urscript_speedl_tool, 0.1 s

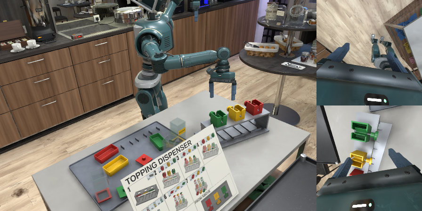R 280 610 1105, -1 96 -29, -73 19 66, 108. L 258 401 1946, 0 100 0, -17 0 -98, 110. Base. Camera 831, -3 50 86, 100 6 0

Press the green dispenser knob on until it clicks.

speedl(in_tool([0.134, -0.035, 0.063, 0.00, -0.24, 0.90]), a=5) # right
rq_move(5) # right
speedl(in_tool([0.000, 0.000, 0.000, 0.00, 0.00, 0.00]), a=5) # left
rq_move(0) # left
set_base([0.000, 0.000, 0.00])
